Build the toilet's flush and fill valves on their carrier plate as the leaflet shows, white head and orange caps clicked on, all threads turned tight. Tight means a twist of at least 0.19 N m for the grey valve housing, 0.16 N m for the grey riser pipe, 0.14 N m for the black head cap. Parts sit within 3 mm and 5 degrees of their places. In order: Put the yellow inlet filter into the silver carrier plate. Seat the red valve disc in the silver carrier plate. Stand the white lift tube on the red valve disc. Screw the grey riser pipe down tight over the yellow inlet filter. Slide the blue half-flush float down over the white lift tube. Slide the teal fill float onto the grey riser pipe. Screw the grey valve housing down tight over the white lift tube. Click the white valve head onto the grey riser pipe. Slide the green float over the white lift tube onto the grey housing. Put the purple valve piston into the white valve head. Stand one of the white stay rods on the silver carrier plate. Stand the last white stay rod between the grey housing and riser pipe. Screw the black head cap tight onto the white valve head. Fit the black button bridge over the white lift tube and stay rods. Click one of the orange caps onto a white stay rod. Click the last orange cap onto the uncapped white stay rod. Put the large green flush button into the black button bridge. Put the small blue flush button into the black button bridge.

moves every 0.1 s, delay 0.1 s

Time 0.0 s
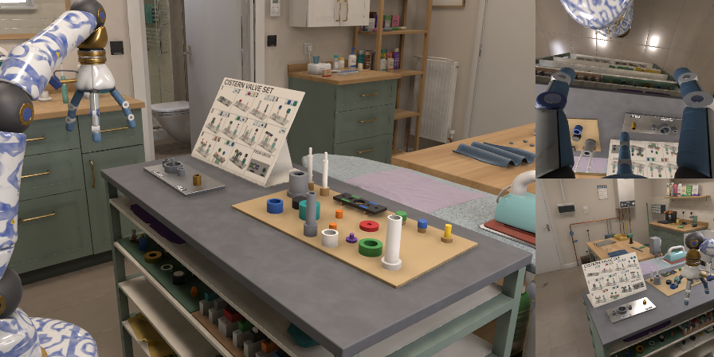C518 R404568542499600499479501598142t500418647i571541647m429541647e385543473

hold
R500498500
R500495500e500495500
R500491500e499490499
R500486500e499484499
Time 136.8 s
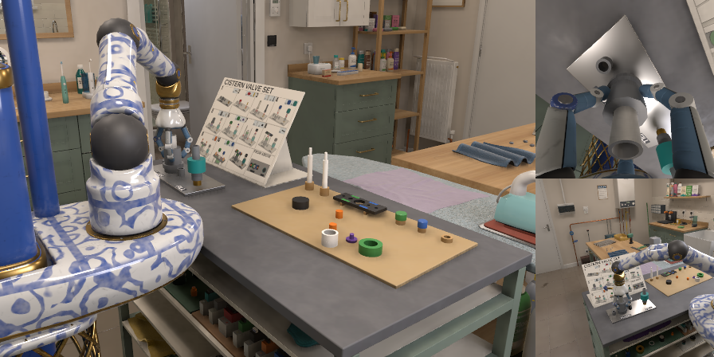C518 R428611632500600499584499445047t500469646i529514646m476519646e414518558

R500500500500499500500i469490486m522477487
Rt500519493i468492486m521476487
Ri467492486m521476487
hold
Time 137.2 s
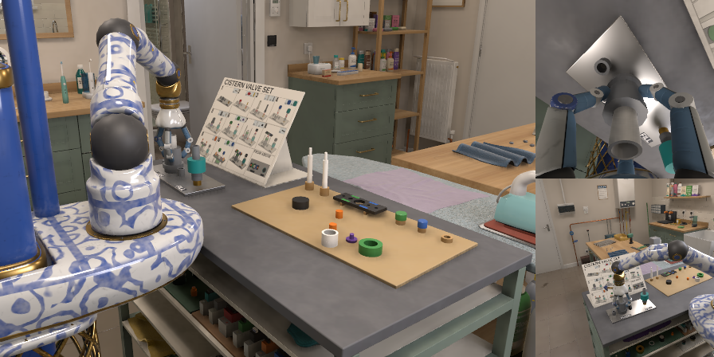C518 R428611632501600499583499444047t500469646i528514646m475519646e414518558

hold
Rt500517494i472492488m519480489
R499500500500502500500t500507498i488497497m508491497
R499500500500503500500t500499500i500500501m500500501
R499500500500503500500t500499500i501501500m499500500
Rt500498500i501501500m499500500
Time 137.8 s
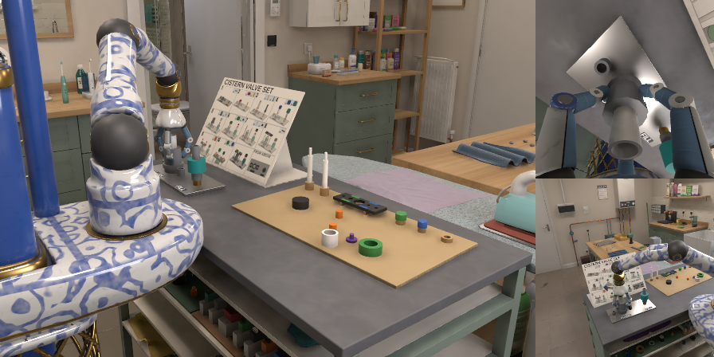C518 R428610632501600499582499443049t500468646i529514647m474520646e414518558

Rt500498500i501501499m498500499
Rt500496500i502502500m497500500
Rt500498500m496500500
Ri501502500m498500500
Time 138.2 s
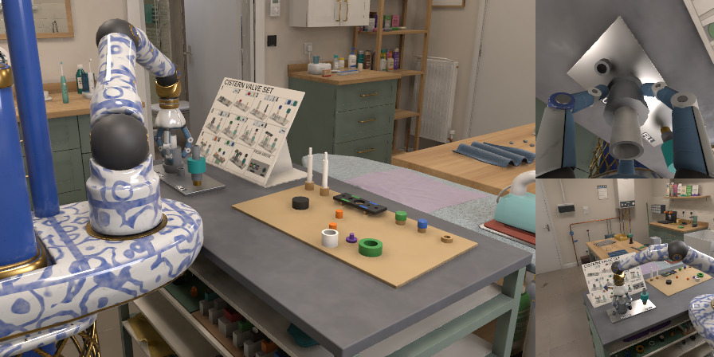C518 R428611632501600499581499442054t500465646i532516647m472521646e414519558

Rt500499500i501502500m497500500
hold
Rm497499500
Rt500499501i500501500
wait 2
R501488499
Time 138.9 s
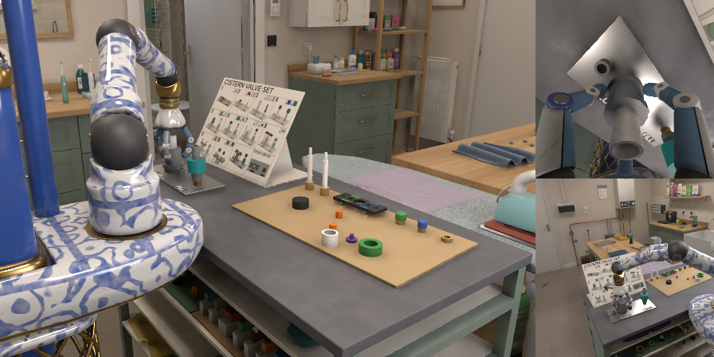C518 R428611632501600499581499442060t500462647i533519647m467520646e414518558

R501475499
R501458498
R504447495t500503500i497499500m502498500
R514445484500498500500t500506500i495498500m504497500
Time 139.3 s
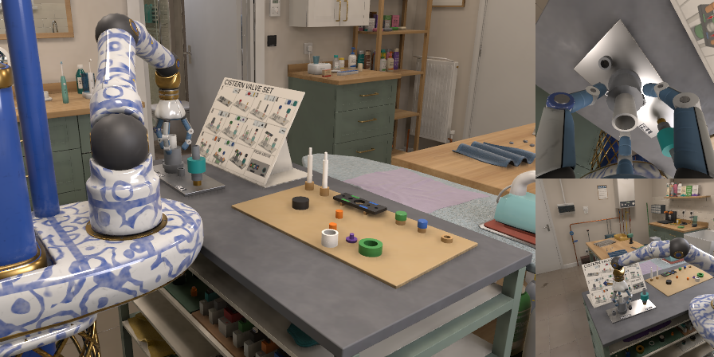C518 R428601632500600499581499442060t500462647i533519647m467520646e415514555

R524452472500496500500
R535470460499492500500t500504500i496498500m504498500
R541490453499489500500t500503499i497498499
R545503449499487500500t500510497i489493496m511494497
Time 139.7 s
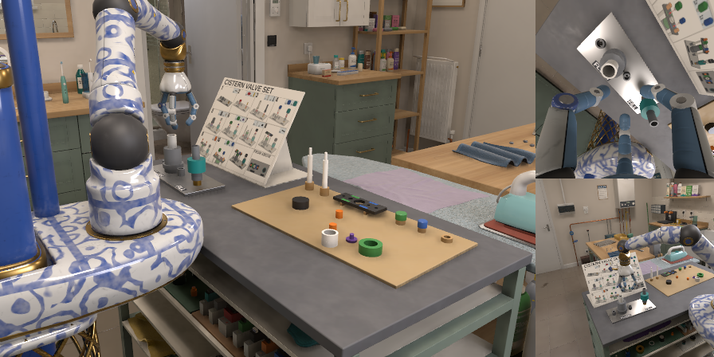C518 R437582621500600500585500447050t500468647i528517647m471517646e418500544

R545509448499485499500t500502500i499499500m501499500
R545512448499483499500t500498501i502501501
R545512449499482499500e517484475
R546512448499482500500m498501501e517486476
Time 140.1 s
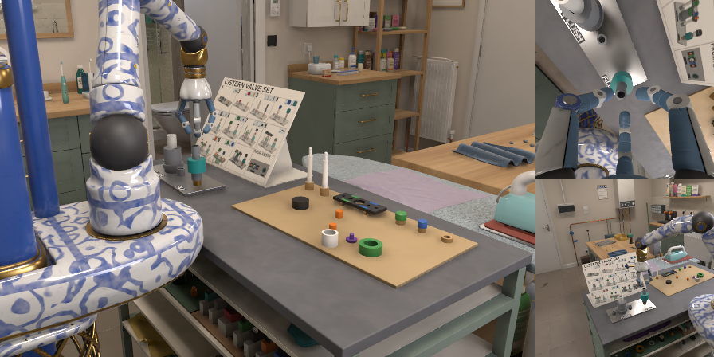C518 R454585600500600500594500466041t500472646i524514646m475515646e426489530

R545512449499481500500
R545511449499480499500
R544511449499480499500
R545511449500480499500
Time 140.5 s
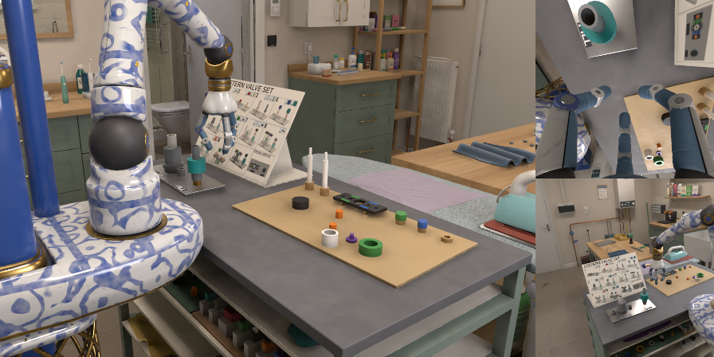C518 R473589577500600500600500493046t500469647i527516646m473516647e434484520

R545511449500480499500
R545511449499479499500
R545511449499479499500
R545511449499480499500
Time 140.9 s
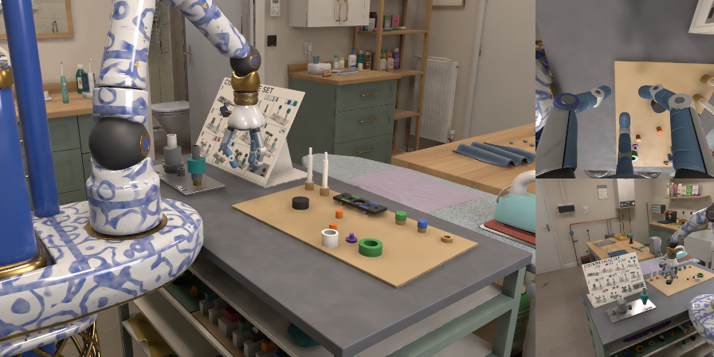C518 R490594555500600500597500523046t500469647i527516646m473516647e441482513

R545512449499481499500
R545511449499482499500
R546511449499483499500
R545511449499485499500
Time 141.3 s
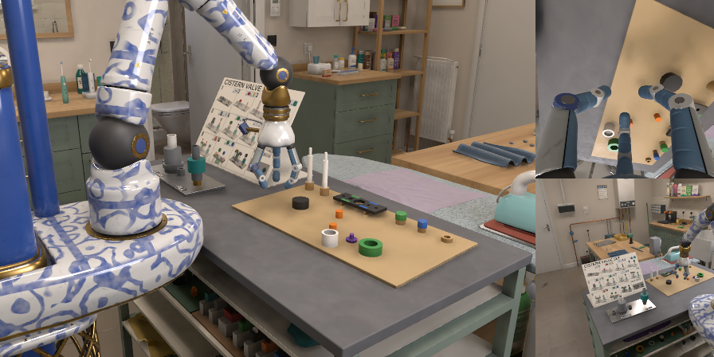C518 R508599533500600500587500549046t500469647i527516646m473516647e450483511

R544512449500486500500e533512501
R542511452500488499500e534513499
R538511458499490499500
R527511469499493499500
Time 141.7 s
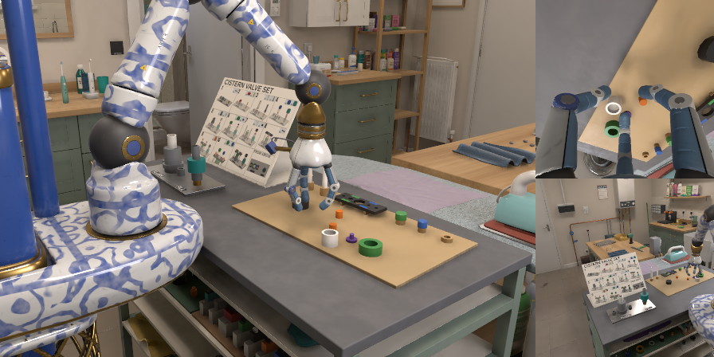C518 R526604511499600501576500566046t500469647i527516646m473516647e464488510

R518511480499496499500
R509509491
R503507497
hold
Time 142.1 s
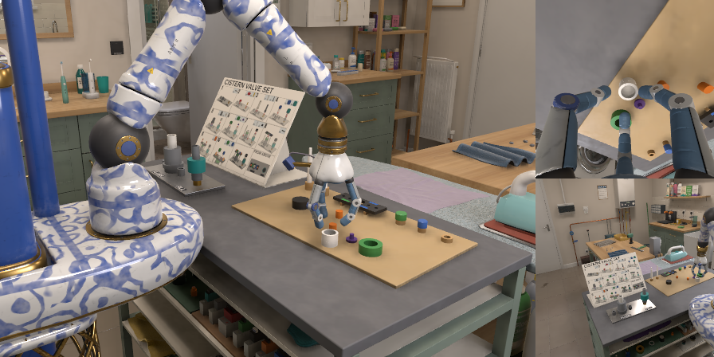C518 R534609501499600500571501571046t500469647i527516646m473516647e473492508

hold
hold
R500509504
R501518507
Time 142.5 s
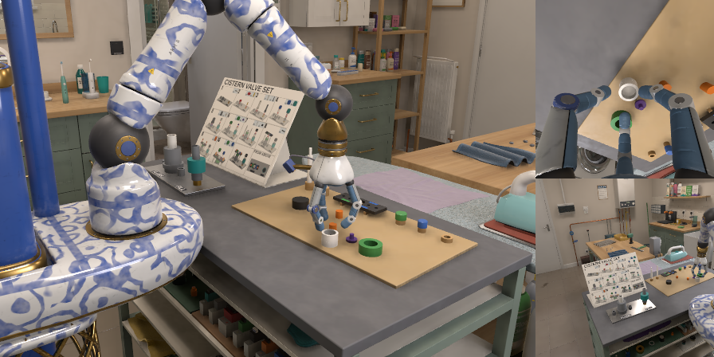C518 R534609501500600500571500571046t500469647i527516646m473516647e473492509

R501522505
R500519502t500503500i498499500m503498500
R499514500t500505500i496498500m505497500
R500508501t500505500
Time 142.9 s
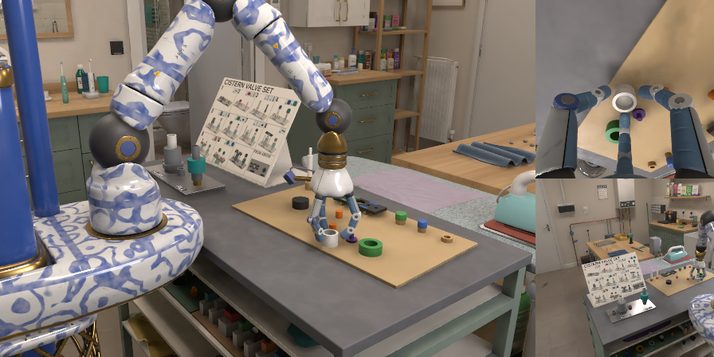C518 R534617503499600499571501571046t500470647i527516646m473515647e478496510

Rt500505500i496497500m505497500
Rt500505500i496497500m505497500
R500500499t500505500i496497500m505497500
Rt500500499i496498500m500500499
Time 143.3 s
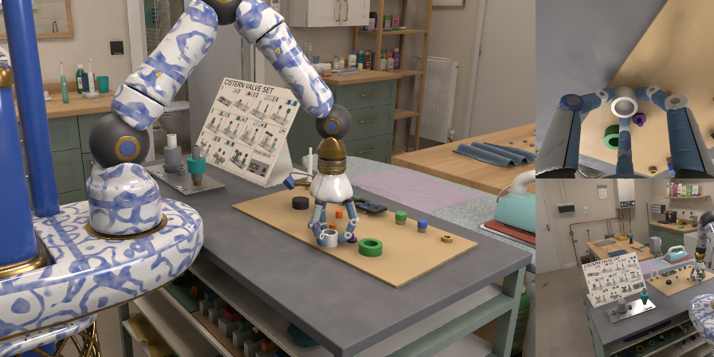C518 R534619503500600500571500571034t500475647i522513646m478513647e479497511

R500500500t500505498i495497498m506496497
Rt500515494i484491492m518489491
R499498500t500519492i480488489m523486488
R497490502i480489489
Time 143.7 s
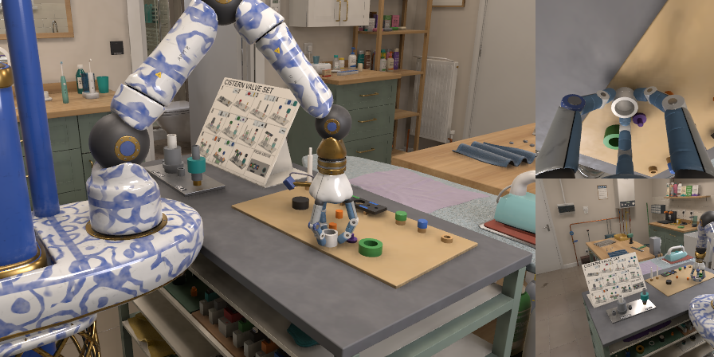C518 R534619503500600500571500571030t500477647i520511646m480513646e479497511

R493480507501499500500
R481475521501493500500
R469475533500487500500
R460478543499480500500t500520491i478488487m523484486
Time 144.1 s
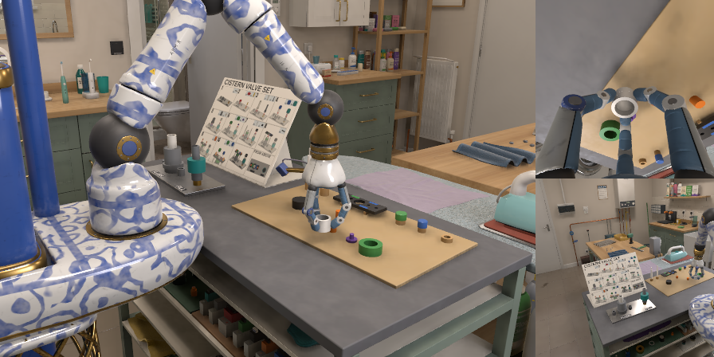C518 R529611509500600501566499575030t500478647i520511646m480513646e472492510

R456481547500476500500t500522489i475487485m526482484
R454484549500472501500t500524487i473485482m528481481
R454485549500469501500i473485483
R454485549500467500500
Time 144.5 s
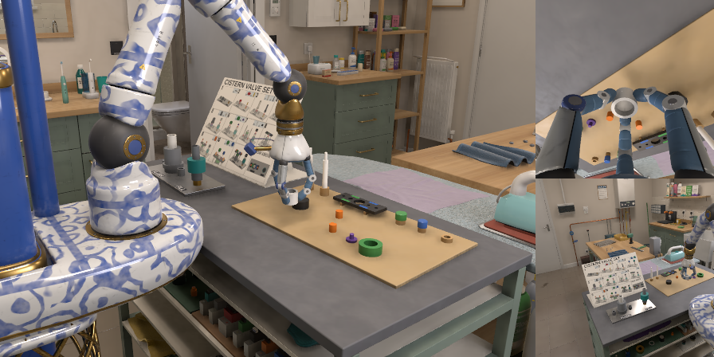C518 R511604529500600500535500594029t500478646i519511645m480513646e457485510

R454484549500465500500t500523488
R454484549500464501500
R455484549500464501500
R455484549500464501500
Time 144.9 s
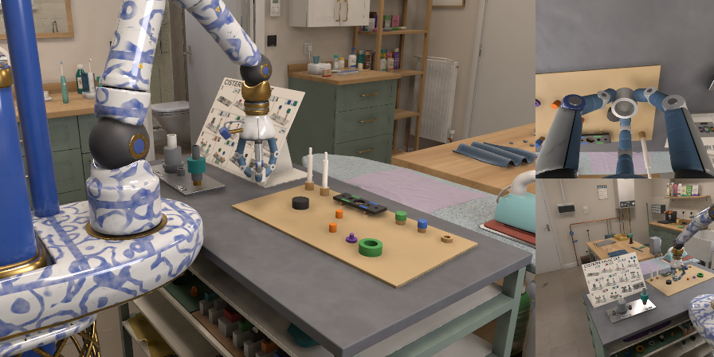C518 R493597551501600500485500599029t500478646i519511645m480513646e447481508

R455484549500464500500e487501509
R454485549500465500500
R454485548501468501500
R455484548501471501500
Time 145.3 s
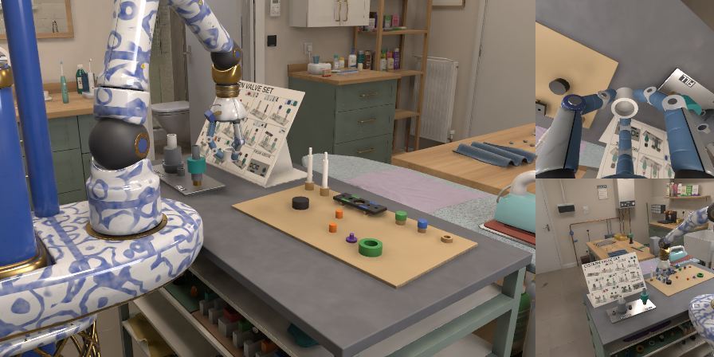C518 R474590572501600499438501578029t500478646i519511645m480513646e442482512

R456485547500473501500
R457487546500476501500
R461490541501481501500m528480481
R472496530501489500500
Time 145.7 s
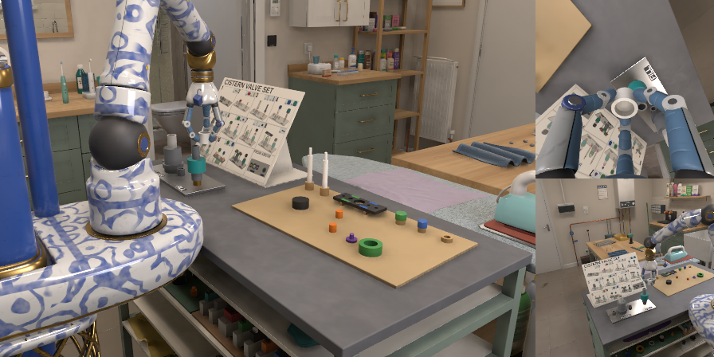C518 R457585592500600499413500550029t500478646i519511645m480513646e440484520

R482501519501494500500
R492505509t500521490i476487486m525482484
R498505502t500517492i481490490m520484488
R500504500
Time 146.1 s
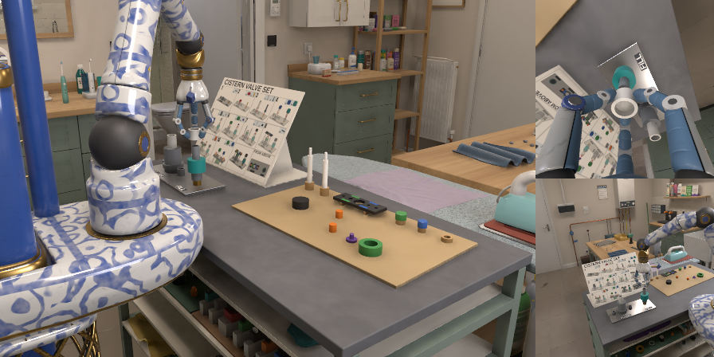C518 R450585600500600500410500543029t500478646i519511645m480512646e439487526

Ri482489490
Rm521485488
hold
hold
hold
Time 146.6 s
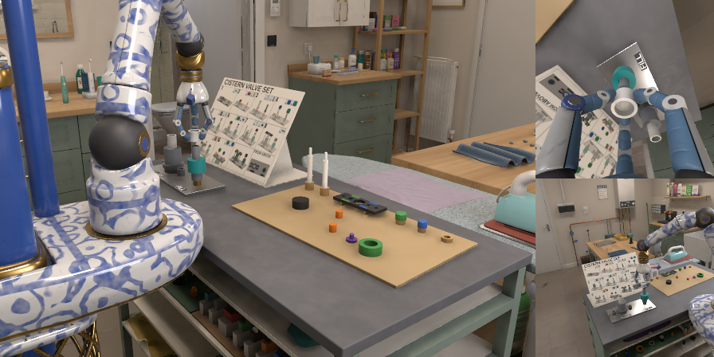C518 R450586600500600500410500543029t500478646i519511645m479512646e439487526

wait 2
R500501499
R500503499
R501505499500500499500
R501505500
R500505500501500499500
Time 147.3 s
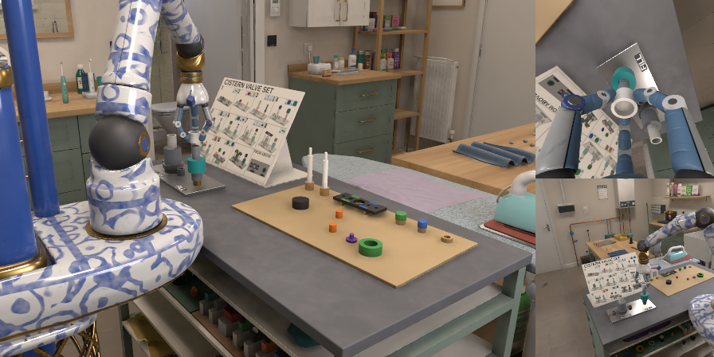C518 R450587599501600500410500543029t500478646i519511645m479512646e439487527

R500505499
R500505499
R500506500
R500506500
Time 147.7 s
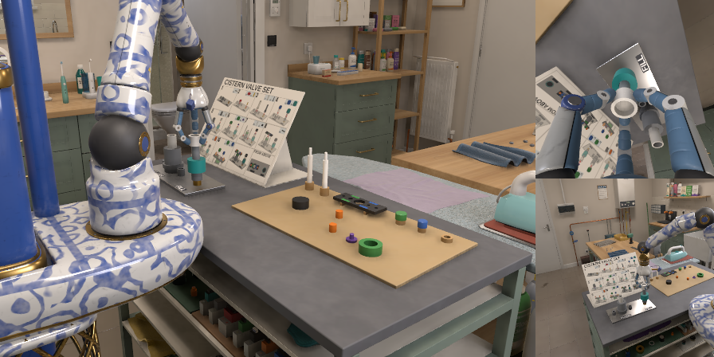C518 R450590599502600501410501543029t500478646i519511645m479512646e439488527

R500505500
R501504500
R501505500
R500505500
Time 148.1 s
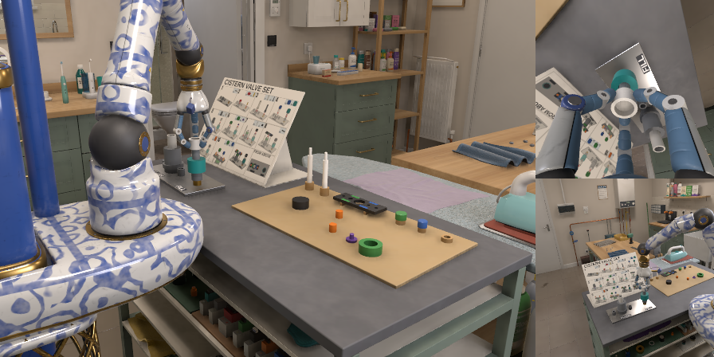C518 R451592599502600501410501543029t500478646i519511645m479512646e439488528

hold
R500500500t499521490i478487487m525483484
Rt499521490
R500500500t499521490
Rt499521490
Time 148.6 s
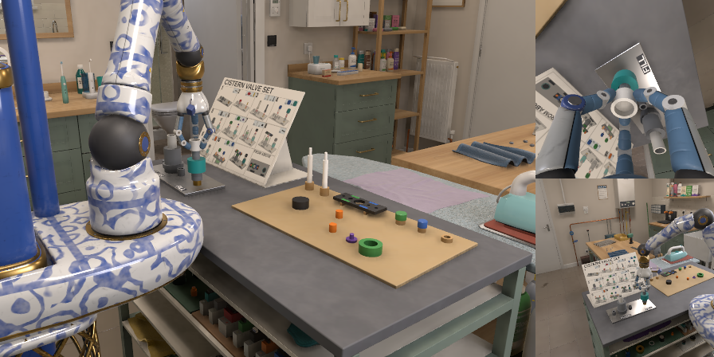C518 R451593599502600501410501543029t500477646i519511645m480512646e439488528

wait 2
R500501500t499517492i483489491m521485488
R500502500t499517492
R500504500t499518492i481488490m522484487
R500505500t499521490i478487487m525483484
R500507500t499523488i476486485m528481482
R500508500t499524488i475485484m529481481
R500509500t499524488i475485485
R500510500t499524488m528481481
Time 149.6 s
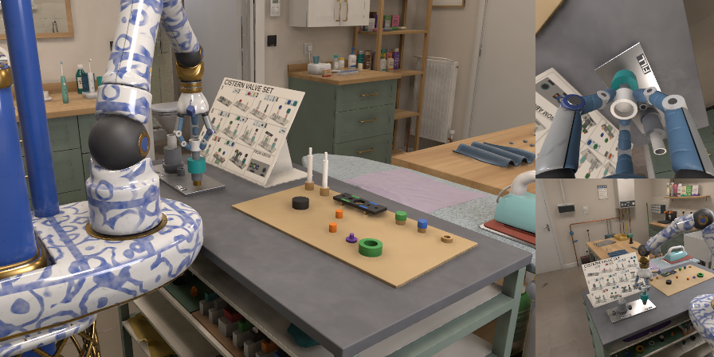C518 R451593599502600502410501543029t500478646i518511645m480512646e439489529

R500509500
hold
Ri475486485m529483482
hold
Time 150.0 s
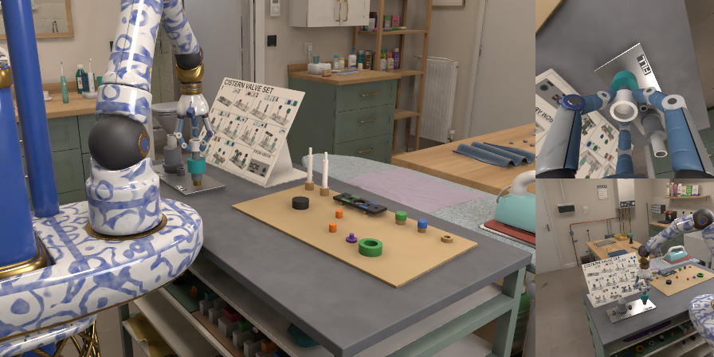C518 R451594599502600502410501543027t500479646i518510644m480512646e439489529

hold
R500504501t500513495i485492493m517490492
R500501500499501501500t500501500i498499500m502499500
R500501500500502501500t500499500i501500500m499500500
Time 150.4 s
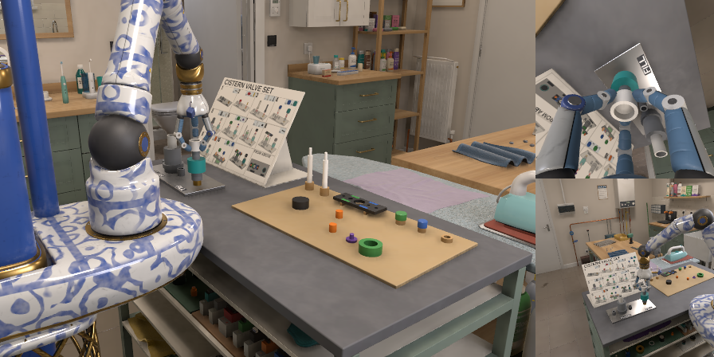C518 R451594599502600501410501543028t500479646i518510645m480512646e439489529

R500501500t500499500i501500500
R500501500500501500500t500498499i501501499m499500499
Rt500498500i501501500m498500500
Rt500496500i503502500m497501500
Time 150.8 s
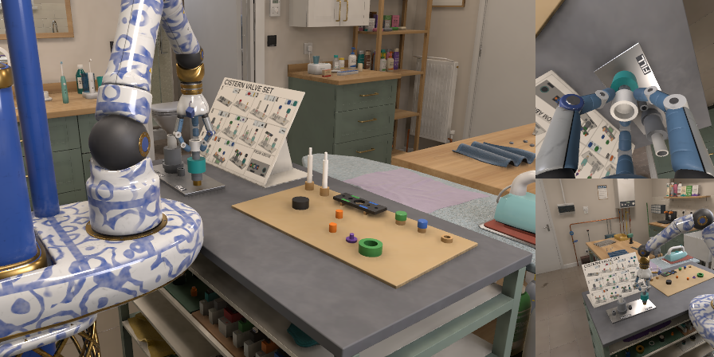C518 R451594599502600501411501545033t500476646i520511645m478513646e439489529

Rt500497500
R500498500
R500488500t500498500i502502501m498501500
R502477498t500496501i504503501m497502500
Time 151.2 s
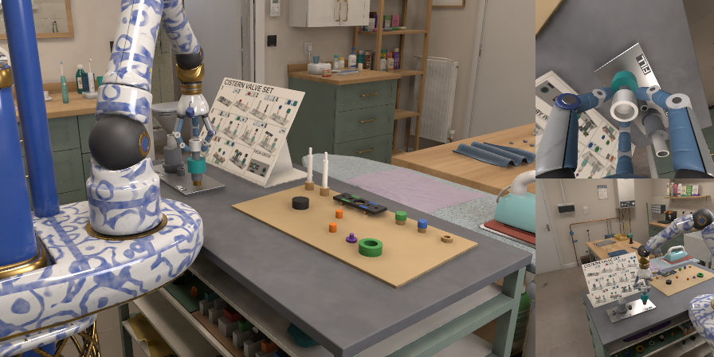C518 R451594599502600501411501545039t500472646i523513645m476514646e439489529

R510468491t500491501i509505501m492504500
R520467481500501500500t500491501i508505501m493504500
R533483469500502500500t500494500
R543501459499503500500i503502500
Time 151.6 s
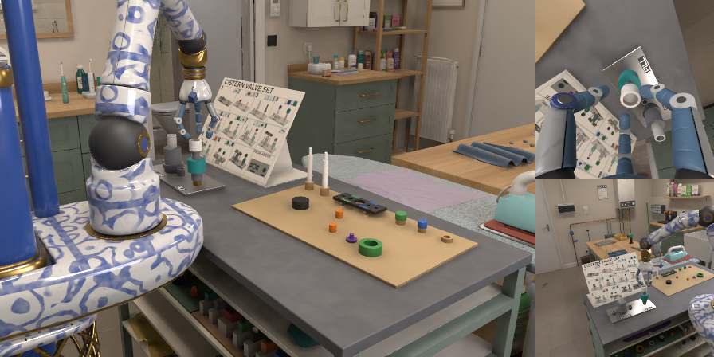C518 R455582595502600502411501546054t500465647i530517646m470517647e439485521

R548511455499504500500m499501500
R549513454499505500500
R548513454499505500500
R549513455499505500500
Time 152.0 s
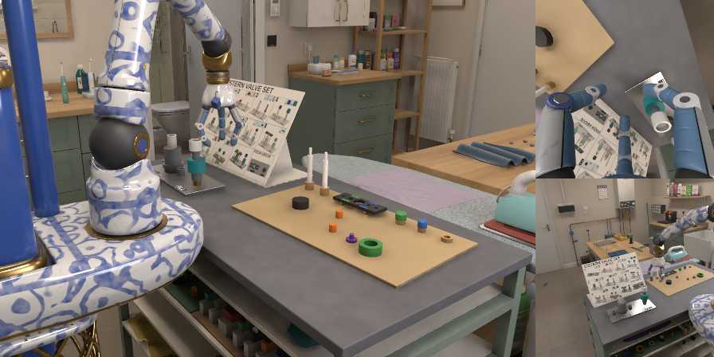C518 R473585577501600501414500551059t500462647i532519646m468519647e442481511

R549513455499505500500
R549513454499506499500
R548513454500506499500
R548513454499506500500
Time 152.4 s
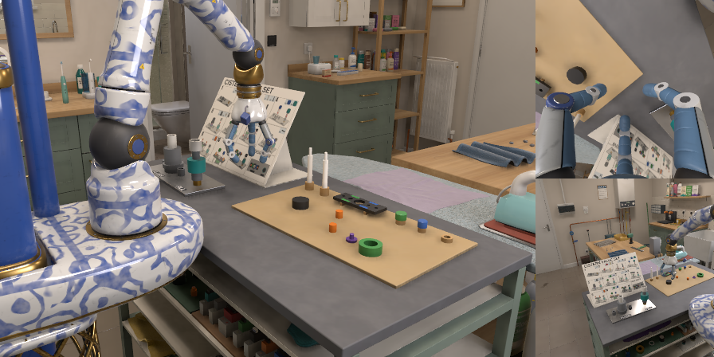C518 R493590557500600501418500557059t500462647i533519646m468519647e446481507

R549513454499506500500
R549513455499506499500
R548513455499506499500e524508503
R549512454499506499500e527511503
